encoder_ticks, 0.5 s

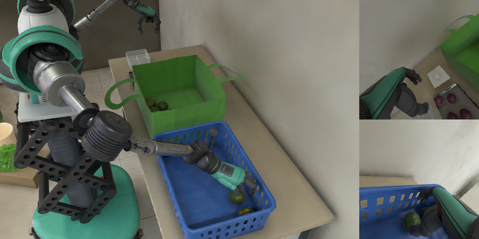R joints 72 70 -107 87 9 -40 126, 543 -473 88, 34 4 -94, 68 -70 22, 68, tips 15 5 125, 24 88 126, 6 88 126, -10 40 66, -21 39 60. L joints 5 40 19 120 44 -89 5, 446 388 268, -1 0 -100, -100 1 1, 57, tips 15 -11 124, 24 -82 126, 6 -83 125, -10 -41 66, -21 -40 59. Torso joints 287. Base. Camera 146 -1065 990, 22 72 -66, 95 -30 0
2871,2840,828,3042,2153,1597,3480,68,15,5,125,24,88,126,6,88,126,-10,40,66,-21,39,60,2108,2508,2270,3410,2552,1036,2110,57,15,-11,124,24,-82,126,6,-83,125,-10,-41,66,-21,-40,59,287,0,0,2048

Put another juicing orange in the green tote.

2802,2758,812,2927,2067,1632,3601,68,15,5,125,24,88,126,6,89,126,-10,40,65,-21,39,60,2108,2508,2270,3411,2553,1035,2110,57,15,-11,124,24,-82,126,6,-83,125,-10,-41,66,-21,-40,59,287,0,0,2048
